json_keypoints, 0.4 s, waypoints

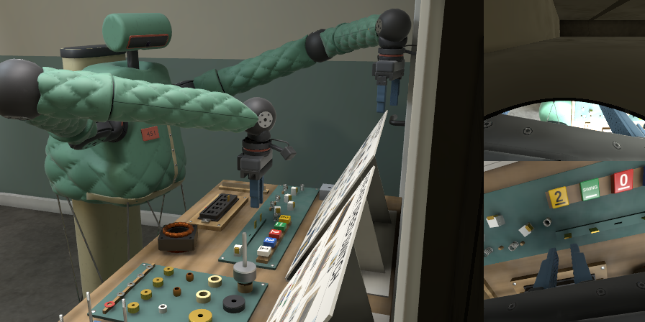R 688 -255 55, -1 0 -100, 23 -97 0, 20. L 881 125 246, 0 0 -100, 0 -100 0, 110. Camera 1260 -1221 491, -51 81 -29, 85 53 -1
{"right": {"points": [688.6, -254.9, 174.8, 683.1, -235.5, 54.8, 692.3, -274.7, 54.8]}, "left": {"points": [881.2, 124.4, 366.3, 881.1, 59.7, 246.1, 881.0, 189.7, 246.5]}}

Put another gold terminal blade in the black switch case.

{"right": {"points": [703.6, -259.7, 162.3, 697.0, -240.2, 42.4, 706.2, -279.4, 42.3]}, "left": {"points": [881.0, 124.3, 366.5, 881.0, 59.6, 246.3, 880.9, 189.6, 246.6]}}
